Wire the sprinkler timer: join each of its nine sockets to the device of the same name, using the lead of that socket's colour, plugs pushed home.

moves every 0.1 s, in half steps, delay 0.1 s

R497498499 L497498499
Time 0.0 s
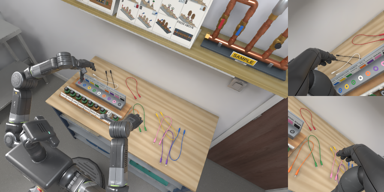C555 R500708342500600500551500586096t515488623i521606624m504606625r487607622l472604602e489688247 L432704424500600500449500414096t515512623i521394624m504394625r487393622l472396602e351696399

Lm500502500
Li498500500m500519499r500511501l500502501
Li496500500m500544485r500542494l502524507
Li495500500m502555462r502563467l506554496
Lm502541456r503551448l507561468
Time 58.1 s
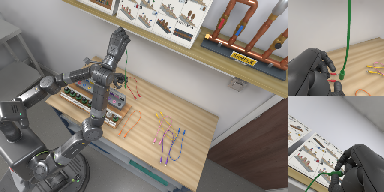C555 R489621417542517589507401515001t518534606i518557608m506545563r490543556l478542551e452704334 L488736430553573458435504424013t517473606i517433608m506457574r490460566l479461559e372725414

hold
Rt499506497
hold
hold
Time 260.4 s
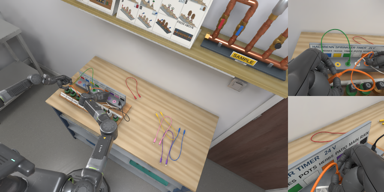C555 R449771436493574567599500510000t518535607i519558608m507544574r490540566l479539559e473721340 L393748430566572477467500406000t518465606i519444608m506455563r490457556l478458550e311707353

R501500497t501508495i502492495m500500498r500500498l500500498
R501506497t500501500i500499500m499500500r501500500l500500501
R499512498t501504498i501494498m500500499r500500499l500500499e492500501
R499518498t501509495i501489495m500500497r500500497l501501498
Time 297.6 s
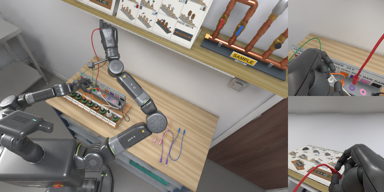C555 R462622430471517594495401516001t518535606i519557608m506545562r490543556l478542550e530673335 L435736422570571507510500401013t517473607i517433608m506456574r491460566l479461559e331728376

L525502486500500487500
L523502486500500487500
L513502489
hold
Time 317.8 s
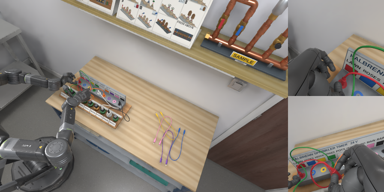C555 R415746422465567565587499549001t518535607i519557608m506545562r490543556l478542550e423698303 L391767463561574530543501410014t517474606i517433607m506456574r490460566l478461560e296742442

R475490525509538501500 L458448488500518500500
R475492525506536500500 L458456488500526500500
R474494523506536500500t499506497 L457468491500532500500
R474492523508538499500 L455476492499536498500
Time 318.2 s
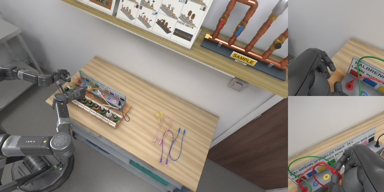C555 R411745428483563576597497524001t518535607i519557608m506545562r490543556l478542550e423703314 L383757460564573522532501405014t517473606i517433607m506456574r490460566l479461560e287739449

R474490523508538499500t500506497 L453482492499538498500
R474492523506536498500i501493496e483532582 L455482492499538498500e417484529
R477492525506536498500i501494496e476546582 L454480490500538500500
R475500521508534497500t500507497i501492496e469554580 L454480490500540500500
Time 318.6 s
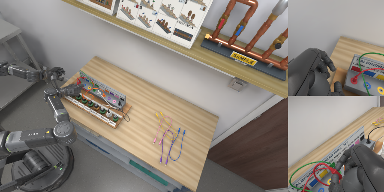C555 R407743433504559581600496498001t518535607i518557608m506545562r490543556l478542550e421707330 L374753458568573504506500400014t517473606i517433607m506456574r490460566l479461560e271737456

R477510514508530497500t500505498i501494497e469554565 L454480490499540498500
R478530505504524499500t500506497e470564548 L454482490499538498500
R482550497502516499500e474576523 L456480489499538498500
R486566490502508499500e475586502 L459480490499538498500
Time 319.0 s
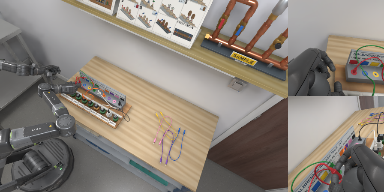C555 R403745437522556580597496476001t518535607i518557608m506545562r490543556l478542550e415719343 L365749455567572486478501402014t517473606i517433607m506456574r490460566l479461560e253732459

R494570487502504499500e477586487 L463482491500534500500
R497566491e477578480 L470484491500528500500
R498556494e477564482 L479488492499520498500
R499542496e480548485 L486490496499512498500
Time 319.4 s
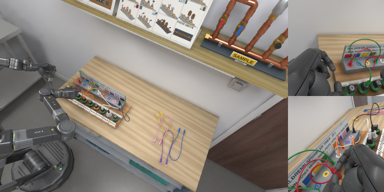C555 R402759435525555580596496472001t518535607i518557608m506545562r490543556l478542550e410736342 L357746453562572470456501410014t517473606i517433607m506456574r490460566l479461560e240727460

R499528498e485534488
R501516497e489524493
R499506496
R499500496
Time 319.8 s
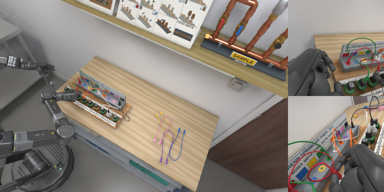C555 R402766435525555580596496472001t518535607i518557608m506545562r490543556l478542550e407744340 L355745452561572466451501413014t517473606i517433607m506456574r490460566l479461560e237725460

hold
hold
R499498498
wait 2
R501498497 L503500495
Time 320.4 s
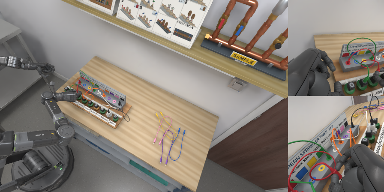C555 R401766435525555580596496472001t518535607i518557608m506545562r490543556l478542550e407744339 L355745453561572466451501413014t517473606i517433607m506456574r490460566l479461560e237725460

hold
hold
R501498496 L499498496
hold
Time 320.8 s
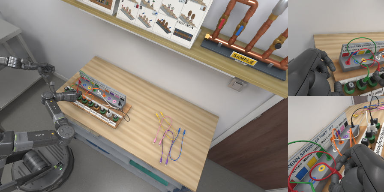C555 R402766435525555580596496472001t518535607i518557608m506545562r490543556l478542550e407744339 L356746452561572466451501413014t517473606i517433607m506456574r490460566l479461560e237725460

hold
R499500498
R501504496e494512496
R500506494503500501500e491520490
R499506496e489520491
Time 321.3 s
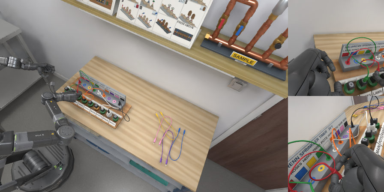C555 R402767435525555580596496472001t518535607i518557608m506545562r490543556l478542550e407745339 L356746452561572466451501413014t517473606i517433607m506456574r490460566l479461560e237726460

R499504496e490518495
R499504498e491516497
R499506498e490516495
Re490516495 L499496498
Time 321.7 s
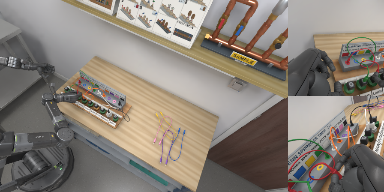C555 R402769435525554580596497472001t518535607i518557608m506545562r490543556l478542550e405749337 L356746452561572466451501413014t517473606i517433607m506456574r490460566l479461560e237726460

R501502497
hold
Rt500507497i502493496
Rt500506497i501494496
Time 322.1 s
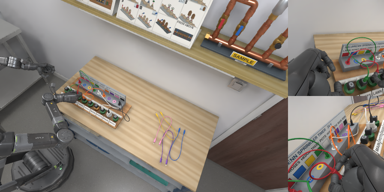C555 R402769435525554580596497472001t518535607i518557608m506545562r490543556l478542550e404751336 L356746452561572466451501413014t517473606i517433607m506456574r490460566l479461560e237725460

hold
hold
hold
Ri501494497
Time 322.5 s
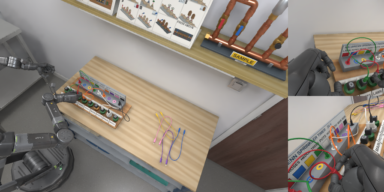C555 R402769435525554580596497472001t518534607i519557607m506545562r490543556l478542550e404751336 L356746452561572466451501413014t517473606i517433607m506456574r490460566l479461560e237725460

hold
Rt499506497
R499498496
R498500494496502499500
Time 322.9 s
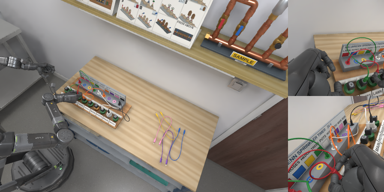C555 R402769435525554580596497472001t518534607i519557608m506545562r490543556l478542550e404751336 L356746452561572466451501413014t517473606i517433607m506456574r490460566l479461560e237725460

R497500491491502497500
R496500489489500497500
R496500489491500497500t500508496i502493496
R499500492t500510495i502491495
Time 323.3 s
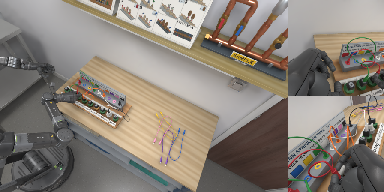C555 R401769434526558577596494472001t518534607i519557608m506545562r490543556l478542550e404751337 L356746452561572466451501413014t517473606i517433607m506456574r490460566l479461560e237725460

R501500496497500499500t500511494i502490494
Rt500512494i501489494
Rt500514493i502488493
hold
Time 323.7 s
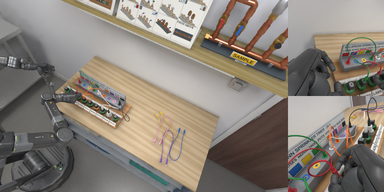C555 R401770433527560576596492472001t518534607i519556608m506545562r490543556l478542550e404751337 L356746452561572466451501413014t517473606i517433607m506456574r490460566l479461560e237725460

hold
R501506496508500497500t501519488i504484489l500500501
R500514494513500496500t501522486i504481487e489522480
R500518494509500497500t501523485i504481486e486526482
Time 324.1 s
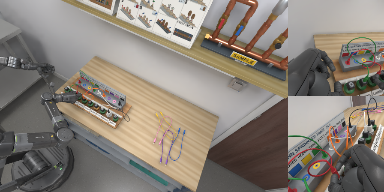C555 R401770433527558577596492472001t519534607i519556608m506545562r490543556l478542551e403751337 L356746452561572466451501413014t517473606i517433607m506456574r490460566l479461560e237725460

R501520497i504481487l501500500e485524488
R502520499
R502522499
R502520499
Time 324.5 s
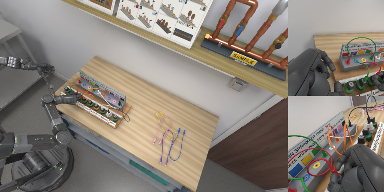C555 R401772433528554579596492471001t520535607i519556607m506545562r490543556l478542551e401755335 L355746452561572466451501413014t517473606i517433607m506456574r490460566l479461560e237725460

R502522499
hold
Rt497521487
hold
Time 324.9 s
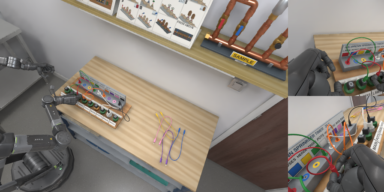C555 R401773433528554580595492471000t522536606i519557607m506545562r490543556l478542551e401756334 L355745452561572466451501413014t517473606i517433607m506456574r490460566l479461560e237725460

hold
R501508497t498516491i503484491
R501500497501500502500t499506497i501494497e494510494
R501494497t500499500i501500500e489514493
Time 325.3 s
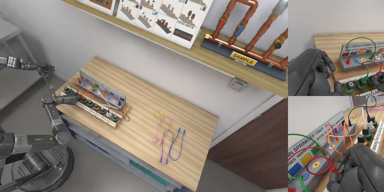C555 R401773433528554579596492472000t522536607i519556608m506545562r490543556l478542551e401756334 L355745452561572466451501413014t517473606i517433607m506456574r490460566l479461560e237725460

R501490497499500504500t500499500i500501500e491512497
R499482498500500506500t500498500i500502500
R498476501500500506500t500498500i499502500
R498472501498500507500i500502499
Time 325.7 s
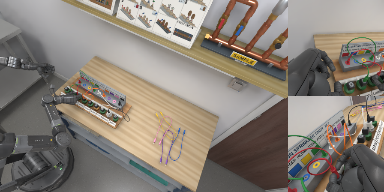C555 R401771433526555579596495471003t522533607i519558608m506545562r490543556l478542551e399758333 L356746452561572466451501413014t517473606i517433607m506456574r490460566l479461560e237726460

R497474499498500507500
R497480499500500506500t500501500
R499486498499500504500t498501500i499501501m500499505r500499502l500500502
R499490498t497501500m500498507r500498506l501498505
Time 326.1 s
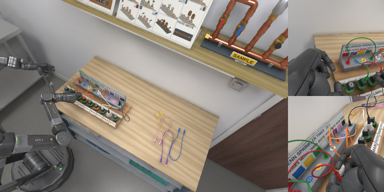C555 R401767433524557579596499472005t522532607i519560607m506545563r490543556l478542551e400757335 L356745452561572466451501413014t517473606i517433607m506456574r490460566l479461560e237725460

R499494498501500502500t497500500m500498508r500499505l501497505
Rt498500500i500501500m500500506r500499503l501498505
Rm500501504r500498503l500500503
Rt499500500m500500502r500498503l500500502
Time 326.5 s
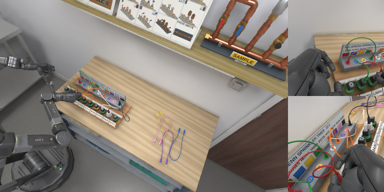C555 R401766433523557578596500471004t519533607i518561608m506543572r490541561l479539557e400756335 L356746452561572466451501413014t517473606i517433607m506456574r490460566l479461560e237725460

R499498498t499505500i500495500m500501502r500500504l500499502
Rt500508496i501492496m500501500r500501502l501499501
R500496500t499501500i500498500m500501501r500501502l501500501
Rt500501498i501496498
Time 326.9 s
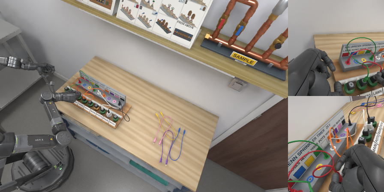C555 R401766433523557578596500472000t518538605i519556606m506544573r490540565l479539559e400756335 L356746452561572466451501413014t517473606i517433607m506456574r490460566l479461560e237725460

R499500498t501503498i501495498m500500499r500500499l500500499
R499508496t501505497i501493497m500500497r500500497l500500498
R499514496t501506497i501494497l500500497
R501518496t500507497i501493497m500500497r500500497
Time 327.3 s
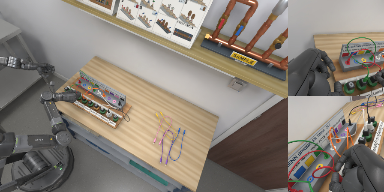C555 R401766433523557579596500471000t519537605i519555606m506544571r490540564l479539558e400757335 L356745452561572466451501413014t517473606i517433607m506456574r490460566l479461560e237725460

R501522497t499504499i500496499r500501498l500501498
R502526499t499501501i500499501
R504530501e500502494
R505530503
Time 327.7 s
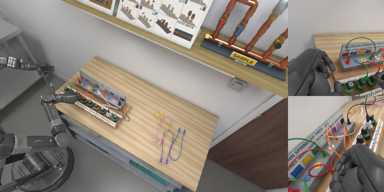C555 R400769432523557579596500471000t519540603i520552604m506544569r490541561l478540556e399758334 L355745451561572466451501413014t517473606i517433607m506456574r490460566l479461560e237725460

R504526505498498501500t500500502i500500502
Rt500499502
hold
R501504508
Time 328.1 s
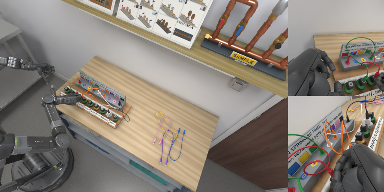C555 R401772431523557579596500472000t517541602i519554607m506544569r490541561l478540556e399758332 L356745452561572466451501413014t517473606i517433607m506456574r490460566l479461560e237725460

Rm500500499r500500499l501500499
Ri500498499m500500498r500501498
Rl500500498
R501500504t501497503i500499500m500500499r499500500l501500500
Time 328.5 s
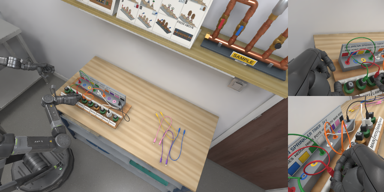C555 R401772431523557579596500472000t517541602i519554607m506544568r490541560l479540555e399758332 L356745452561572466451501413014t517473606i517433607m506456574r490460566l479461560e237725460

R502496499500500500500t500494504i499503501m500500502r500499503l500500502
R500492500t500492504i499507501r500498504
R499486503t501492504i499507501m500500502r500498504
R498478507t501492504m500500502r500500502l500500502
